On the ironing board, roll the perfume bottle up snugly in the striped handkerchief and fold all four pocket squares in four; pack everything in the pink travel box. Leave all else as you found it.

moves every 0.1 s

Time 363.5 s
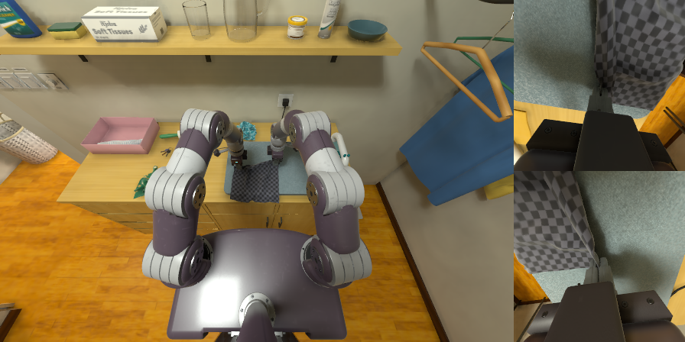C558 R522685379501600500500500600006e532579330 L477685372501600500500500400002e466575327 E500557

hold
hold
hold
hold
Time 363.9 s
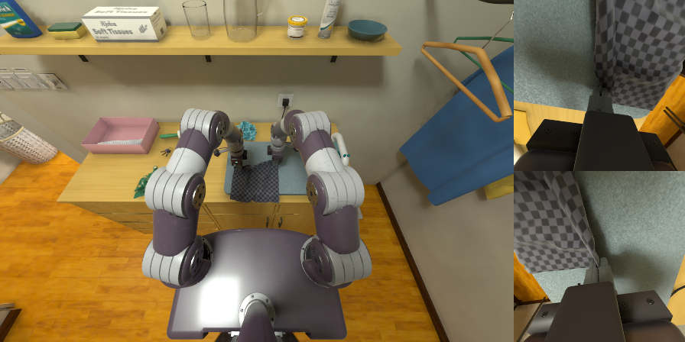C558 R522685379501600500500500600006e532579330 L477685372501600500500500400002e466575328 E500557

hold
hold
hold
hold
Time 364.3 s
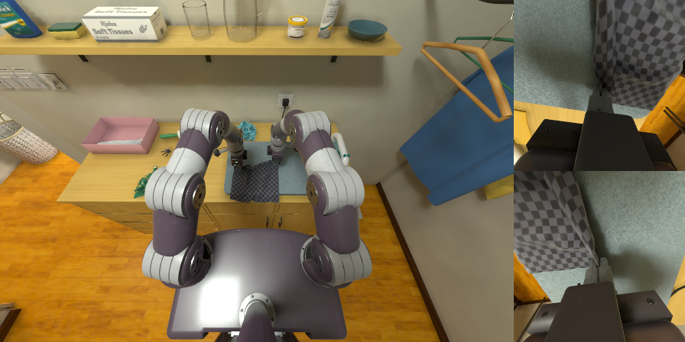C558 R522685379501600500500500600006e532579330 L477685372501600500500500400002e466575328 E500557

hold
hold
hold
hold
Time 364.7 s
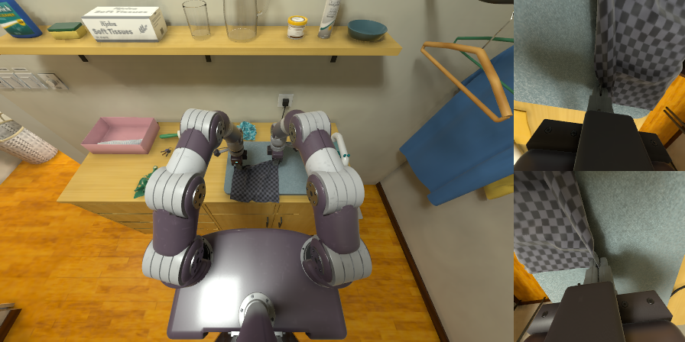C558 R522685379501600500500500600006e532579330 L477685372501600500500500400002e466575328 E500557

hold
hold
hold
hold
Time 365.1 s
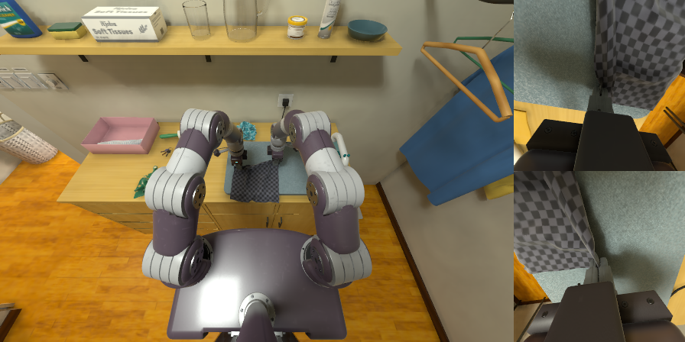C558 R522685379501600500500500600006e532579330 L477685372501600500500500400002e466575328 E500557

hold
hold
hold
hold
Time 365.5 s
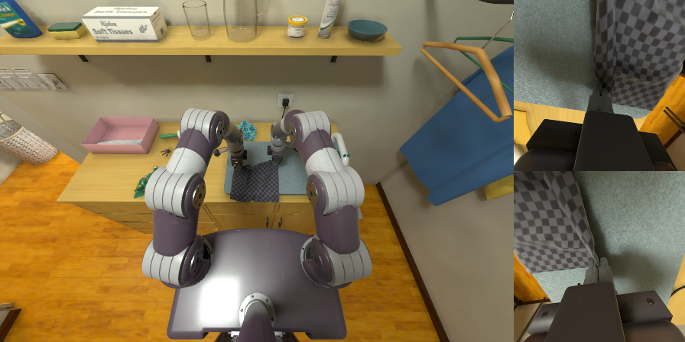C558 R522685379501600500500500600006e532579330 L477685372501600500500500400002e466575328 E500557

hold
hold
hold
hold
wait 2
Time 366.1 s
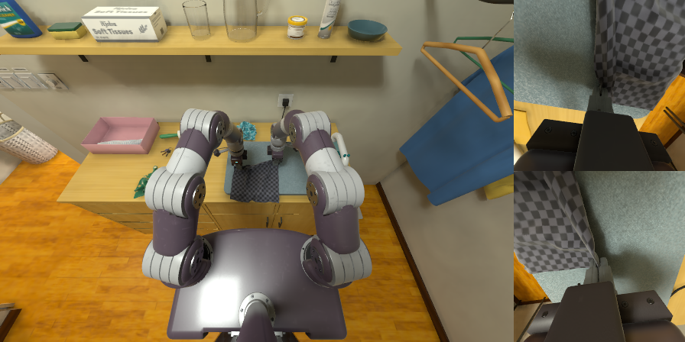C558 R522685379501600500500500600006e532579330 L477685372501600500500500400002e466575328 E500557

hold
hold
R500500503 L499500501
R499501507 L499502504500500501500
R499503510501501501500 L499503505
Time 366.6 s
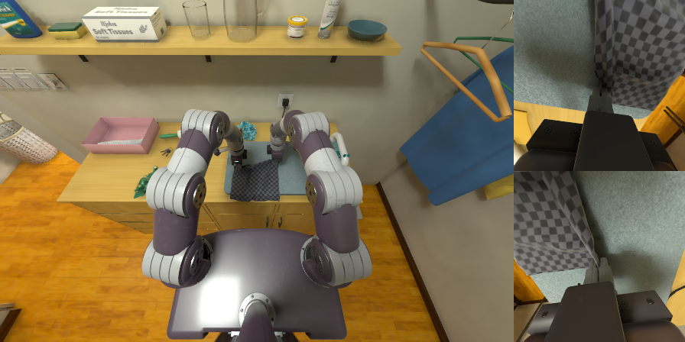C558 R522686381501600500500500600006e532580331 L476686374500600500500500400002e466576328 E500557

R499503510 L500503504
R499503509 L500502503
R499501508 L499502503
R500500504
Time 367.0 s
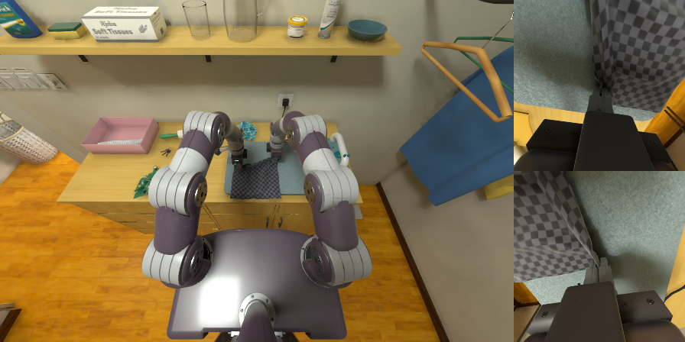C558 R521687385500600500501500600006e532584333 L476687376500600500500500400002e466578329 E500557

R500499501 L500500500
hold
hold
hold
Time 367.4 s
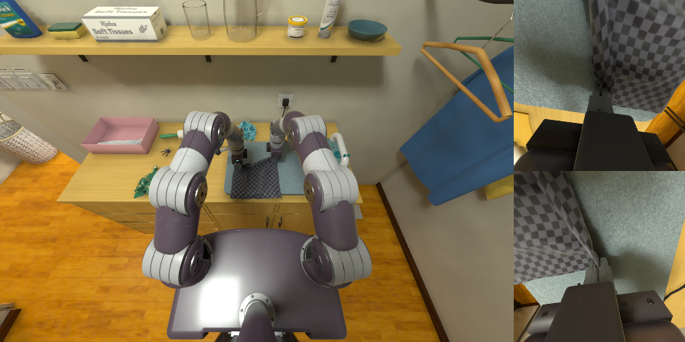C558 R521687385500600500501500600006e532584333 L476688376500600500500500400002e466579330 E500557

hold
hold
hold
hold
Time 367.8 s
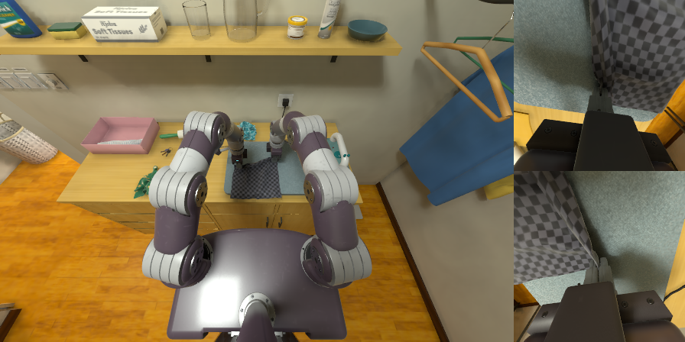C558 R521687385500600500501500600006e532584333 L476688376500600500500500400002e466579330 E500557

hold
hold
hold
hold
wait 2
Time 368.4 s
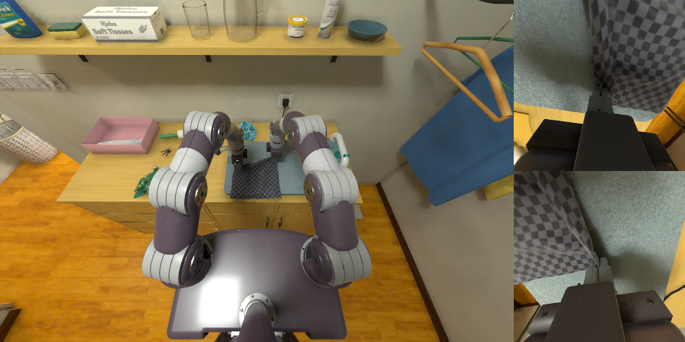C558 R521687385500600500501500600006e532584333 L476688376500600500500500400002e466579330 E500557

hold
hold
hold
hold
hold
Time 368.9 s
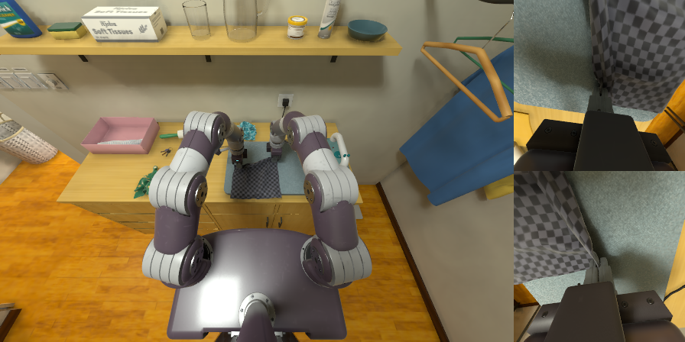C558 R521687385500600500501500600006e532584333 L476688376500600500500500400002e466579330 E500557

hold
hold
hold
hold
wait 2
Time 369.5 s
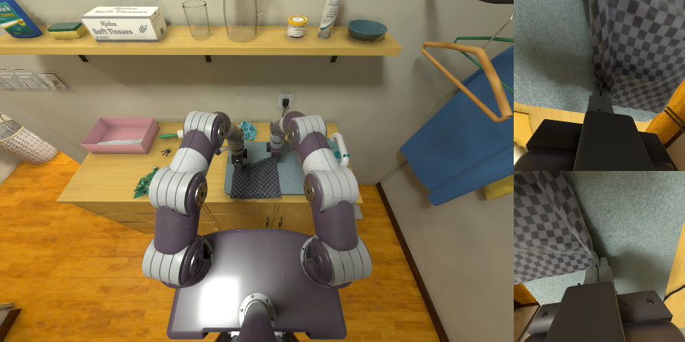C558 R521687385500600500501500600006e532584333 L476688376500600500500500400002e466579330 E500557

hold
hold
hold
hold
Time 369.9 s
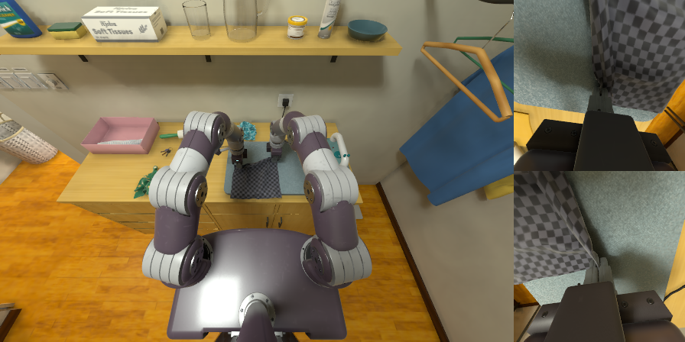C558 R521687385500600500501500600006e532584333 L476688376500600500500500400002e466579330 E500557

hold
hold
hold
hold
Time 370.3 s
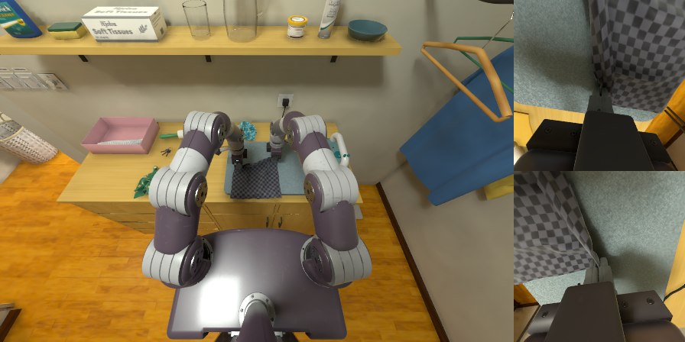C558 R521687385500600500501500600006e532584333 L476688376500600500500500400002e466579330 E500557

hold
hold
hold
hold
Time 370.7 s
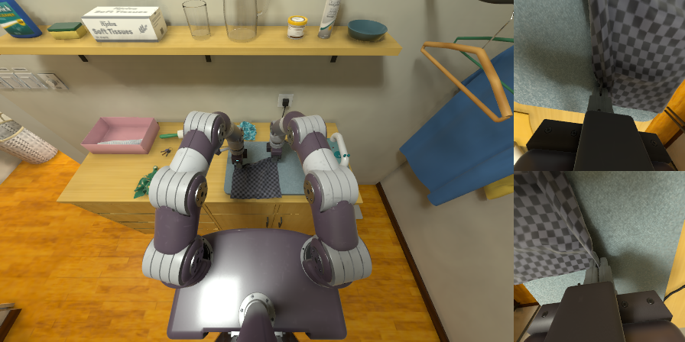C558 R521687385500600500501500600006e532584333 L476688376500600500500500400002e466579330 E500557

hold
hold
hold
hold
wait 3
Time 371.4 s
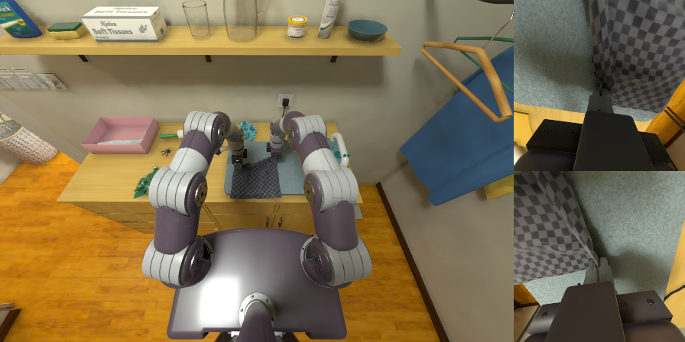C558 R521687385500600500501500600006e532584333 L476688376500600500500500400002e466579330 E500557

hold
hold
hold
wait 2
R499488494 L499491496
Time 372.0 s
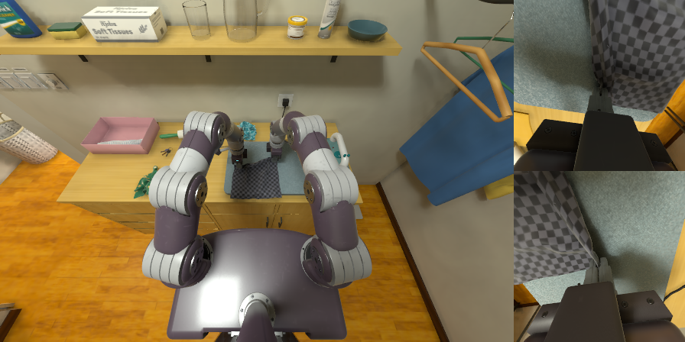C558 R521687385500600500501500600006e532584333 L476688376500600500500500400002e466579330 E500557

R498478490 L499484493501501501500
R497474486 L498482491
R497476483 L498484489
R497479480499499500500 L498486488
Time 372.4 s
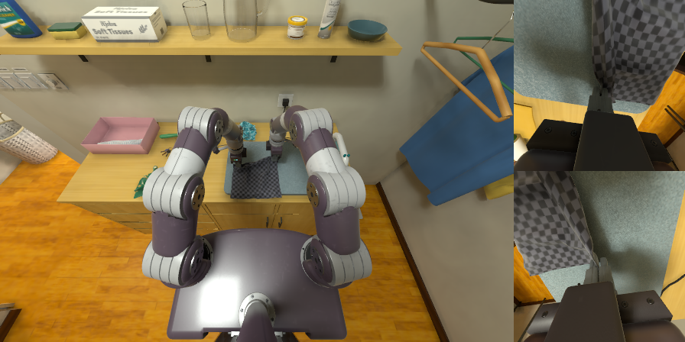C558 R520678380500600501501499600006e532575328 L476681373499600501499501400002e466572326 E500557

R496481478 L498489486
R496484475 L498492484
R497488472 L498494482
R497493470 L497497480
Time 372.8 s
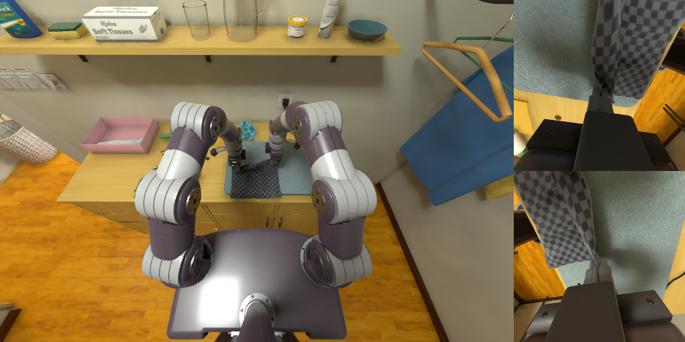C558 R519672370500600500500500600006e531565321 L475678366499600501499501400002e465567322 E500557

R497498469 L497500480
R497501470 L497502481
R498503471 L498503482
R499507472 L498506482
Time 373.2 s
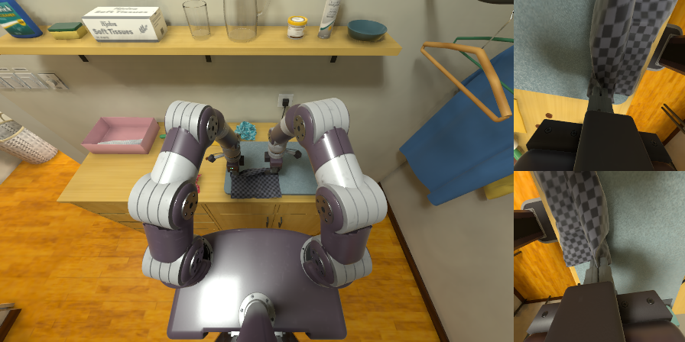C558 R518672358500600500500500600006e530560315 L474679359499600501499501400002e465564319 E500557

R499511473 L499509483
R499515476 L499511485
R500517479 L499511487
R500516483 L499510488
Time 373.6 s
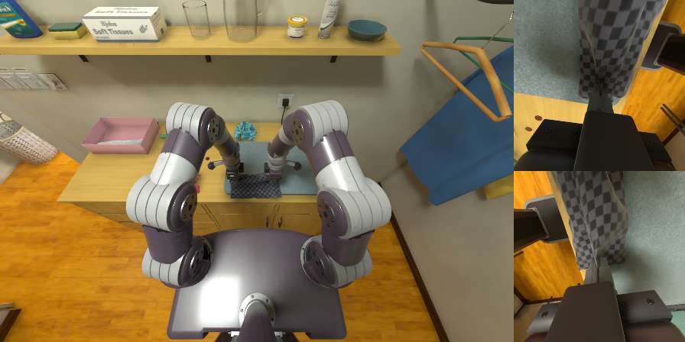C558 R517678348500600500500500600006e529561314 L473683352499600501499501400002e465565319 E500557

R500514486 L499509490
R501513488 L499508492
R501512490 L500507493
R501512492 L500506494
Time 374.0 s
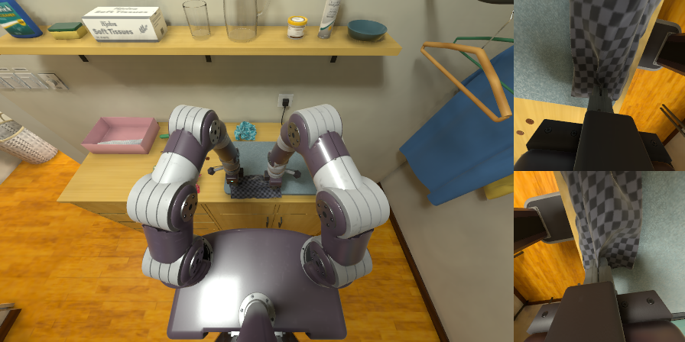C558 R518684343500600500500500600006e528564315 L473687349499600501499501400002e466567319 E500557

R502511495 L500505496
R501506497 L500503497
hold
hold
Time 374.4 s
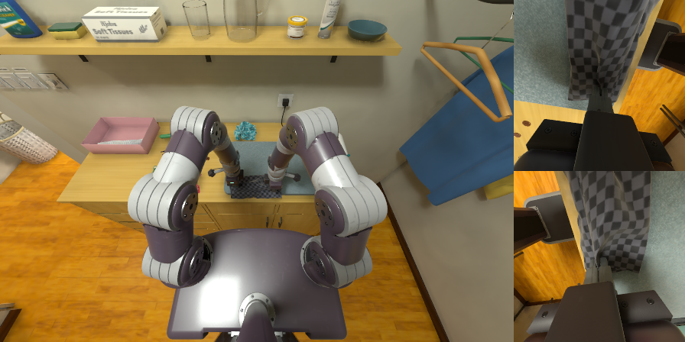C558 R518688341500600500500500600006e527566316 L473689348499600501499501400002e466568319 E500557

hold
hold
hold
R501499499 L500499499
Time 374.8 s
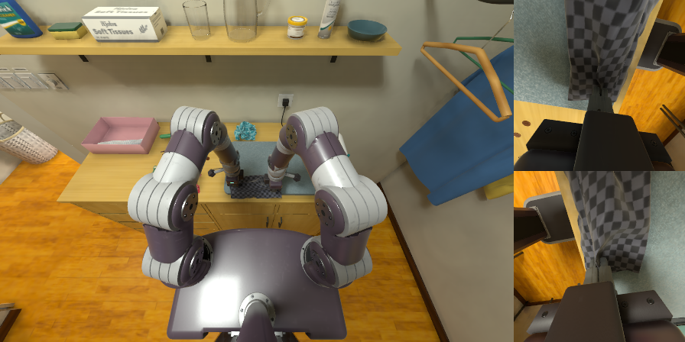C558 R518688342500600500500500600006e527566316 L473689348499600501499501400002e466568320 E500557

hold
hold
hold
hold
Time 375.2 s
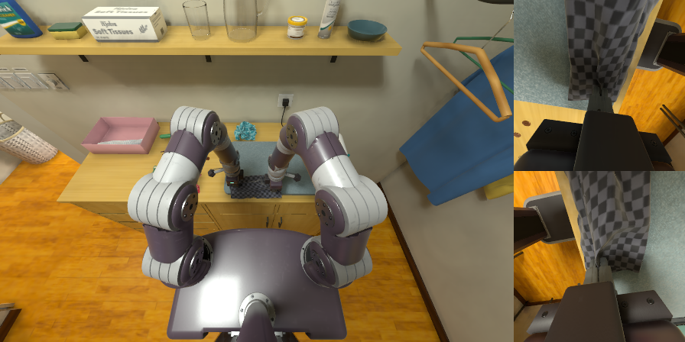C558 R518687341500600500500500600006e527566316 L473689348499600501499501400002e466568320 E500557

hold
hold
hold
hold
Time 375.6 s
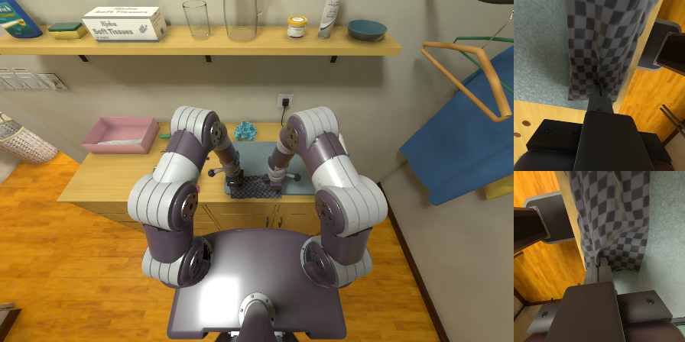C558 R518687341500600500500500600006e527566316 L473689348499600501499501400002e466568320 E500557

hold
hold
hold
hold
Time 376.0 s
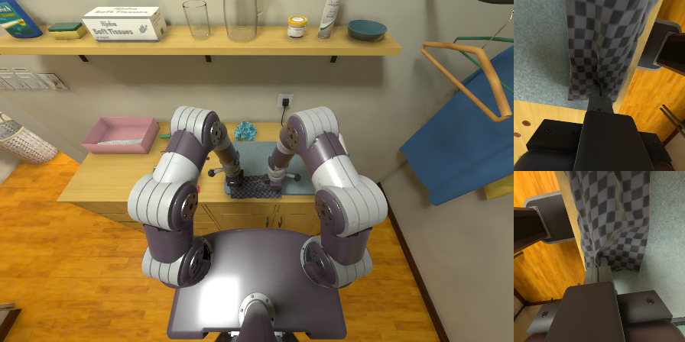C558 R518687341500600500500500600006e527566316 L473689348499600501499501400002e466568320 E500557

hold
hold
hold
hold
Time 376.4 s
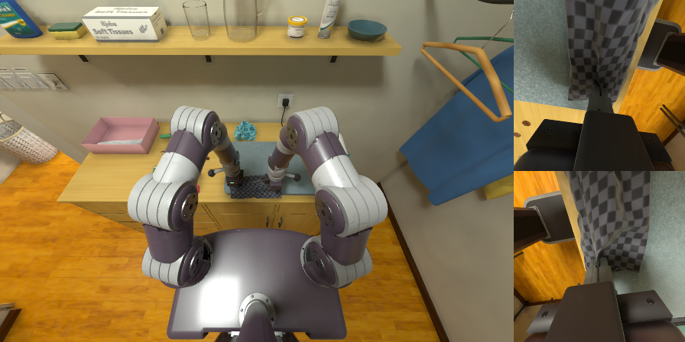C558 R518687341500600500500500600006e527566316 L473689348499600501499501400002e466568320 E500557

hold
hold
hold
hold
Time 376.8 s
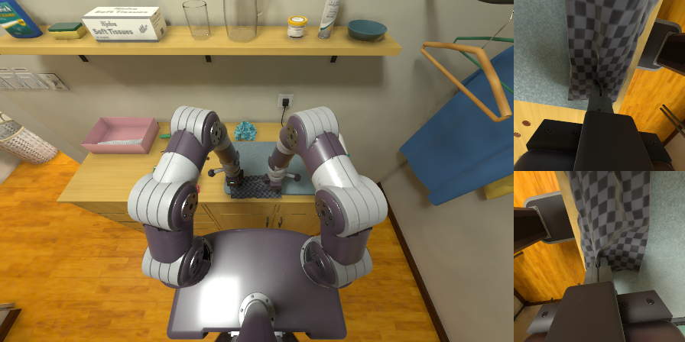C558 R518687341500600500500500600006e527566316 L473689348499600501499501400002e466568320 E500557

hold
hold
hold
hold
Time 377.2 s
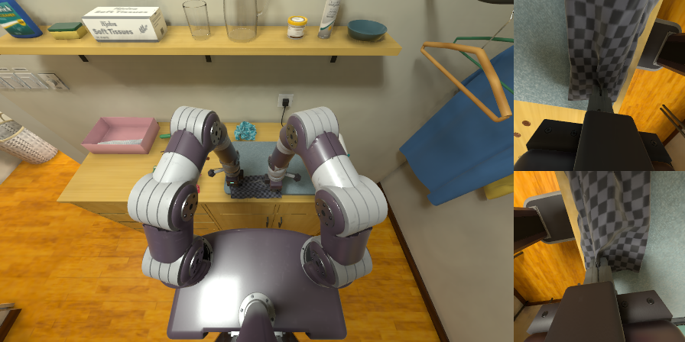C558 R518687341500600500500500600006e527566316 L473689348499600501499501400002e466568320 E500557

hold
hold
hold
hold
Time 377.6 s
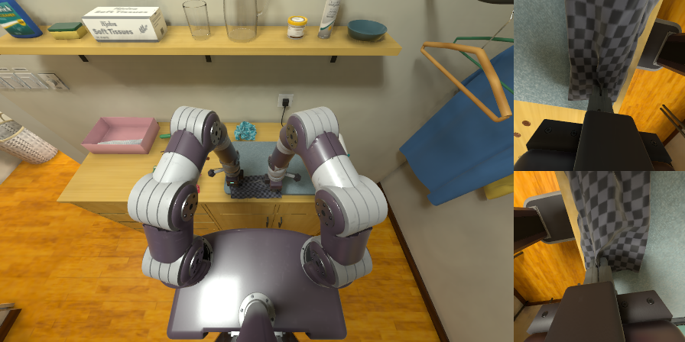C558 R518687341500600500500500600006e527566316 L473689348499600501499501400002e466568320 E500557

hold
hold
hold
hold
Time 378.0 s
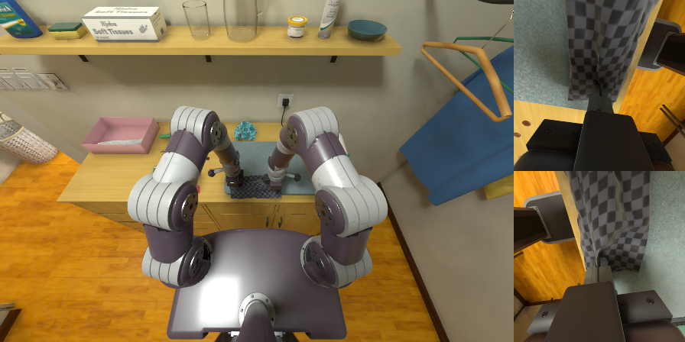C558 R518687341500600500500500600006e527566316 L473689348499600501499501400002e466568320 E500557

hold
hold
hold
hold
